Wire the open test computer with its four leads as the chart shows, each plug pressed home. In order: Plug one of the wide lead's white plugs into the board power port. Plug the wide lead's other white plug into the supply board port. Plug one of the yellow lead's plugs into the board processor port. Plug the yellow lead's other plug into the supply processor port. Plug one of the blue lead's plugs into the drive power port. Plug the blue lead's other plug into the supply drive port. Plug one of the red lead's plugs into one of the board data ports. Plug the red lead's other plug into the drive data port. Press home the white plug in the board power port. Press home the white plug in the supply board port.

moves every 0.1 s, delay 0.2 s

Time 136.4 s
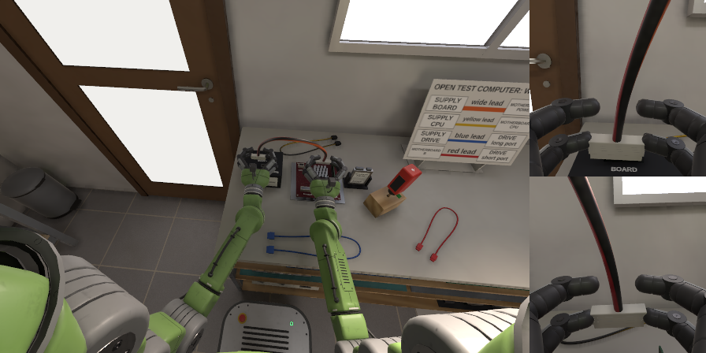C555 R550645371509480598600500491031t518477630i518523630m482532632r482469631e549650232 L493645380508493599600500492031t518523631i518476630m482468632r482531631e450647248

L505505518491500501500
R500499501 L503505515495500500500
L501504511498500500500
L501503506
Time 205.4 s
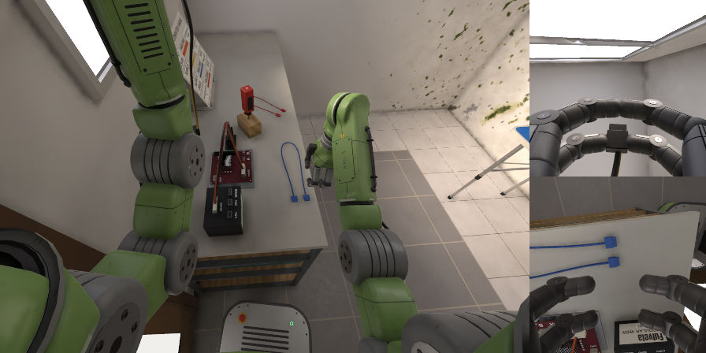C555 R537643350487599500499500400038t518473631i518527630m482527630r482473630e547606276 L443477383471466589511406468000t518506629i518497629m482484629r482515629e459573308

L550498482499512500500
L547504483498512500500
L543507485498511500500
L538509487498510500500
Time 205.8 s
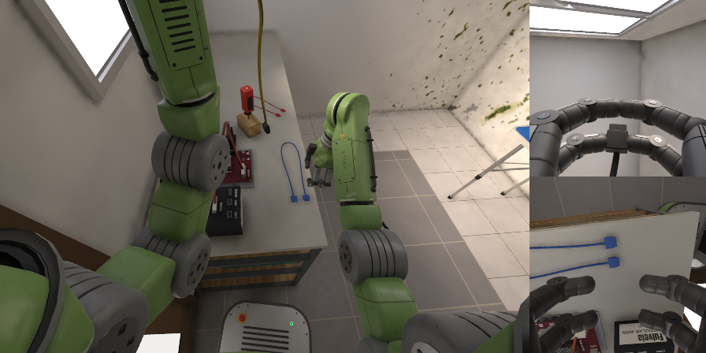C555 R537643350487599500499500400038t518473631i518527630m482527630r482473630e547606277 L464473376483466593506406467000t518506629i518497629m482484629r482515629e470570305

L532509489498509500500
L527510491498508500500r500474482
L522510492499507499500
L517509493499505499500
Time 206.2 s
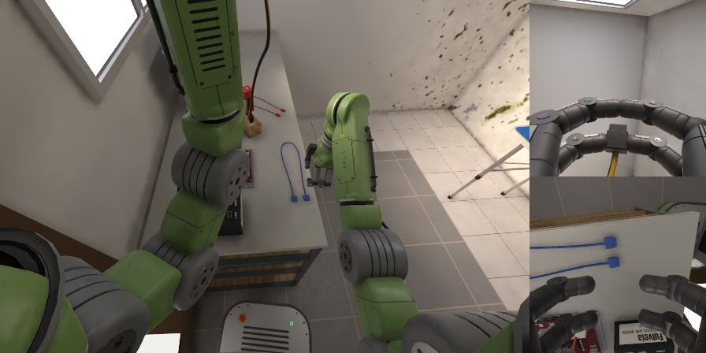C555 R537643350486599500499500400038t518473631i518527630m482527630r482473630e547606277 L481477371497469595502405469000t518506629i518497629m482484629r482515629e477572300

L513507495499504500500
L509505496
L505502497
hold
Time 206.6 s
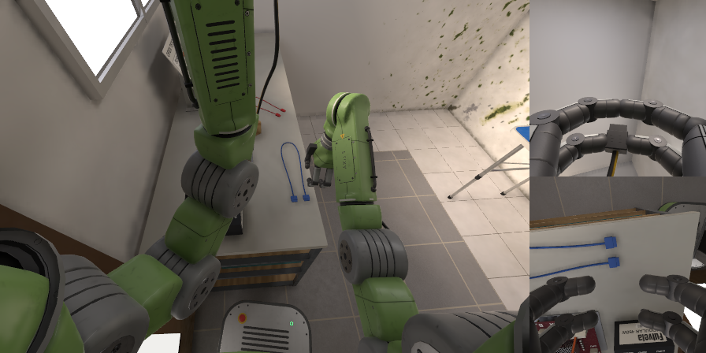C555 R537643350486599500499500400038t518473631i518527630m482527630r482473630e547606277 L489481368504471596499404471000t518506629i518497629m482484629r482515628e480575298

L500500498
hold
hold
hold
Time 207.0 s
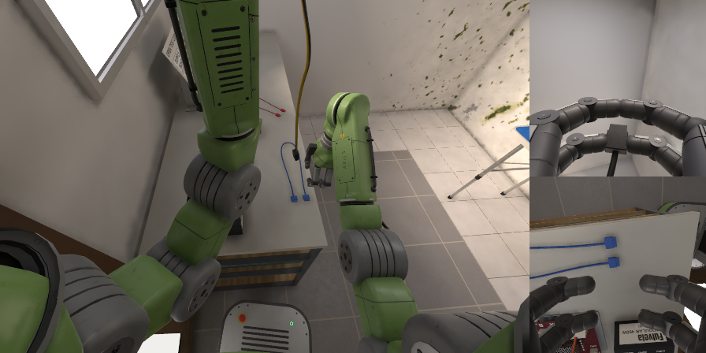C555 R537643350486599500499500400038t518473631i518527630m482527630r482473630e547606277 L490481368504471596499404471000t518506629i518497629m482484629r482514628e481576297

hold
hold
L498500498
hold
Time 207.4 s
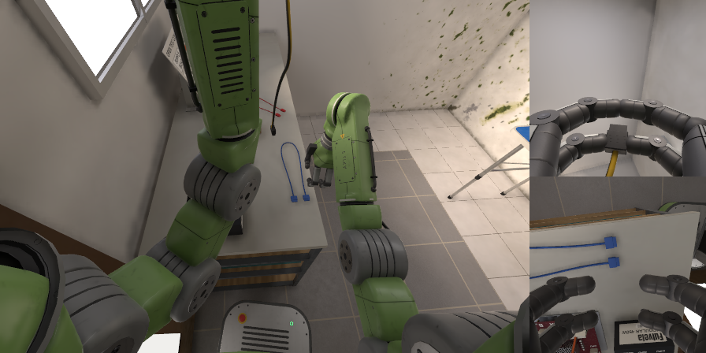C555 R537643350486599500499500400038t518473631i518527630m482527630r482473630e547606277 L490482368505471596499404471000t518506629i518497629m482484629r482514628e481576297

Lr500475484
hold
hold
hold
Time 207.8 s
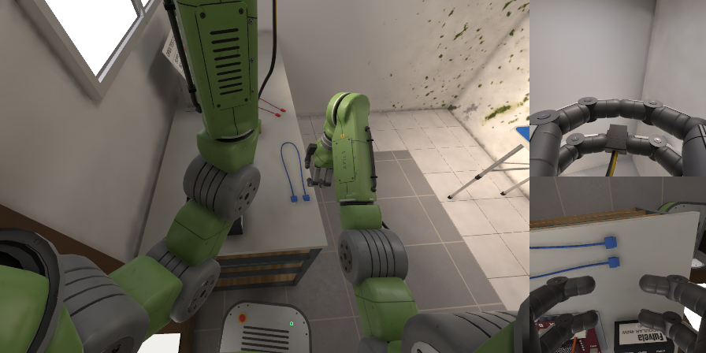C555 R537643350486599500499500400038t518473631i518527630m482527630r482473630e547606277 L490482368505471596499404471000t518506629i518497629m482484629r482514628e481576297

hold
hold
hold
hold
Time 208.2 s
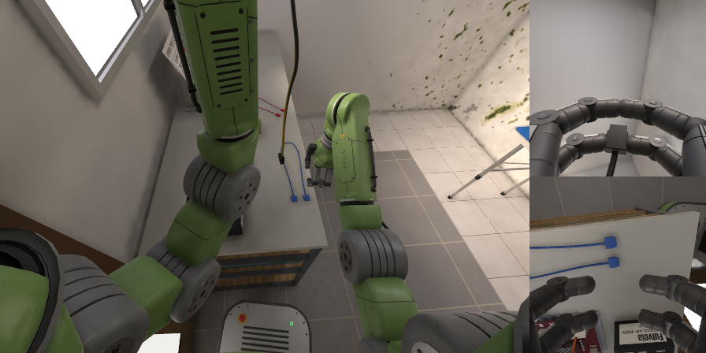C555 R537643350486599500499500400038t518473631i518527630m482527630r482473630e547606277 L490482368505471596499404471000t518506629i518497629m482484629r482514628e481576297

hold
hold
hold
hold
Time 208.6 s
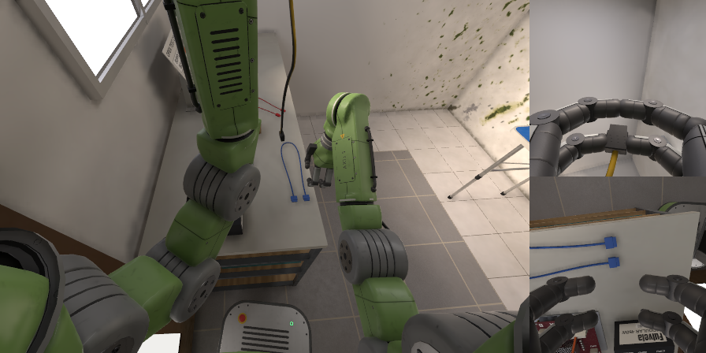C555 R537643350486599500499500400038t518473631i518527630m482527630r482473630e547606277 L490482368504471596499404471000t518506629i518497629m482484629r482514628e481576297

hold
hold
hold
hold
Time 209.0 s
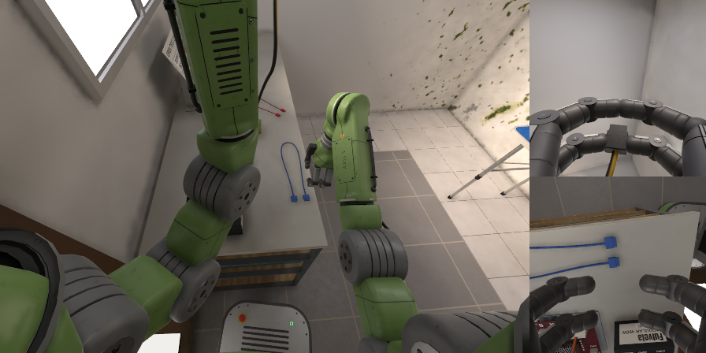C555 R537643350486599500499500400038t518473631i518527630m482527630r482473630e547606277 L490482368505471596499404471000t518506629i518497629m482484629r482514628e481576297

hold
hold
hold
hold
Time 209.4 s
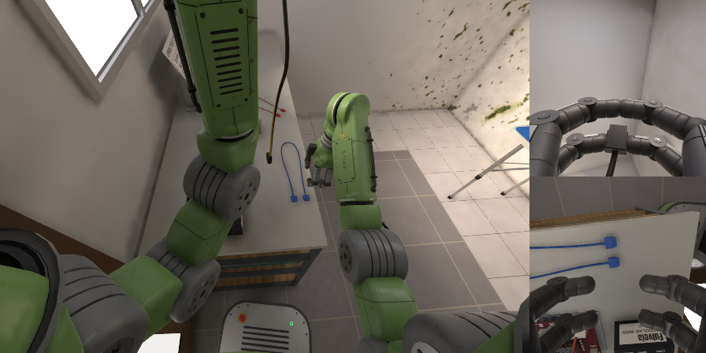C555 R537643350486599500499500400038t518473631i518527630m482527630r482473630e547606277 L490482368505471596499404471000t518506629i518497629m482484629r482514628e481576297

hold
hold
hold
hold
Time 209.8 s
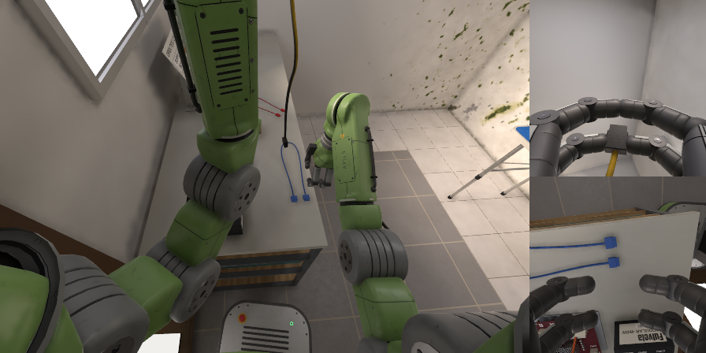C555 R537643350486599500499500400038t518473631i518527630m482527630r482473630e547606277 L490482368505471596499404471000t518506629i518497629m482484629r482514628e481576297

hold
hold
hold
hold
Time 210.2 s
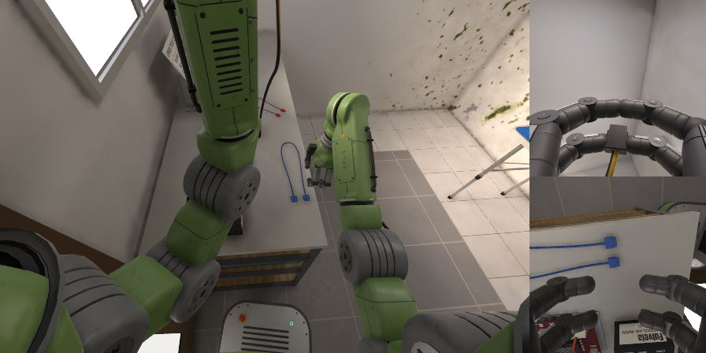C555 R537643350486599500499500400038t518473631i518527630m482527630r482473630e547606277 L490482368504471596499404471000t518506629i518497629m482484629r482514628e481576297

hold
hold
hold
hold
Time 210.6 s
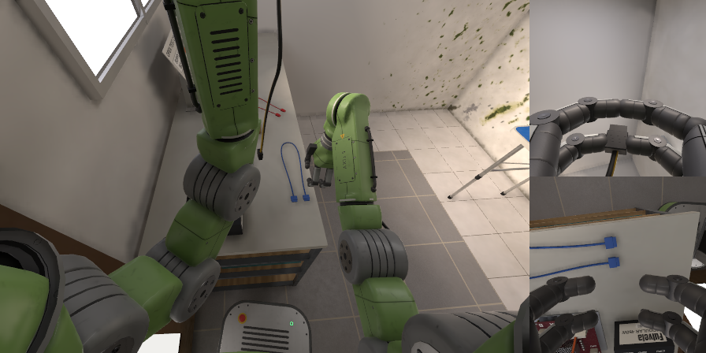C555 R537643350486599500499500400038t518473631i518527630m482527630r482473630e547606277 L490482368505471596499404471000t518506629i518497629m482484629r482514628e481576297

hold
hold
hold
hold
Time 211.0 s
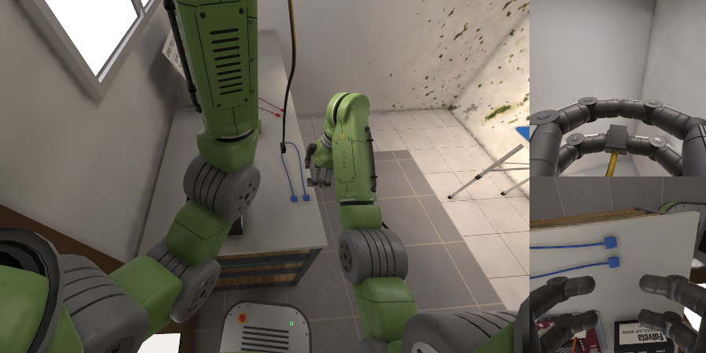C555 R537643350486599500499500400038t518473631i518527630m482527630r482473630e547606277 L490482368505471596499404471000t518506629i518497629m482484629r482514628e481576297

hold
hold
hold
hold
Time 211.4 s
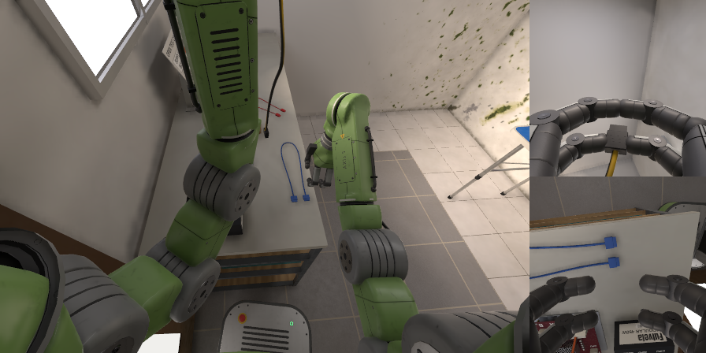C555 R537643350486599500499500400038t518473631i518527630m482527630r482473630e547606277 L490482368504471596499404471000t518506629i518497629m482484629r482514627e481576297

hold
hold
hold
hold
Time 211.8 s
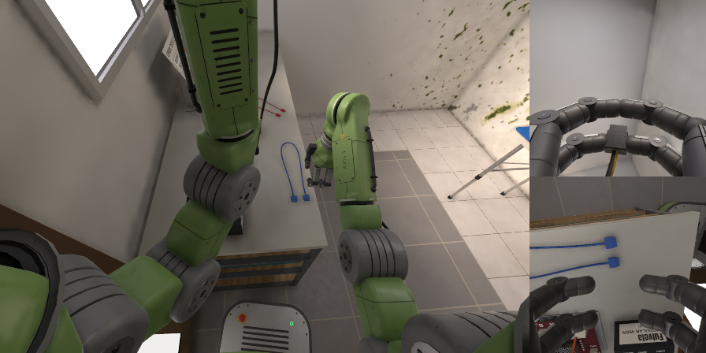C555 R537643350486599500499500400038t518473631i518527630m482527630r482473630e547606277 L490482368505471596499404471000t518506629i518497629m482484629r482514627e481576297

hold
hold
hold
hold
